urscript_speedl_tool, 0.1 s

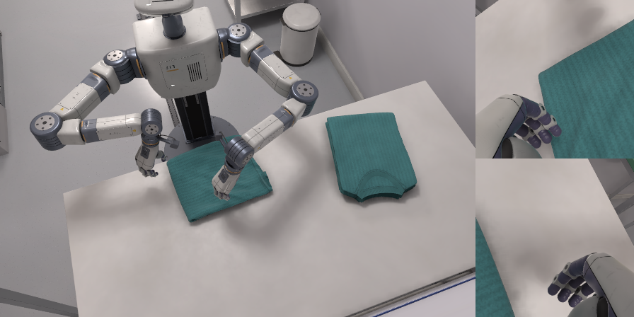R -341 1238 619, 13 97 20, -54 24 -80, 42, tips 14 19 124, 21 75 125, 4 75 125, -12 76 122, -28 78 109. L -76 1217 534, 24 96 17, 78 -29 56, 42, tips 15 -19 124, 21 -76 125, 4 -75 125, -12 -76 122, -28 -78 109. Base. Camera 1333, -3 89 46, 100 4 0

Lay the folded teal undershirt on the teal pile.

speedl(in_tool([0.012, -0.011, 0.021, -0.07, 0.05, -0.04]), a=5) # right
rq_move(144) # right
set_thumb([0.000, 0.000, 0.000]) # right
set_index([0.000, 0.000, 0.000]) # right
set_middle([0.000, 0.000, 0.000]) # right
set_ring([0.000, 0.000, 0.000]) # right
set_little([0.000, 0.000, 0.000]) # right
speedl(in_tool([0.040, -0.161, -0.026, 0.07, 0.03, -0.04]), a=5) # left
rq_move(143) # left
set_thumb([0.000, 0.000, 0.000]) # left
set_index([0.000, 0.000, 0.000]) # left
set_middle([0.000, 0.000, 0.000]) # left
set_ring([0.000, 0.000, 0.000]) # left
set_little([0.000, 0.000, 0.000]) # left
set_base([0.000, 0.000, 0.00])
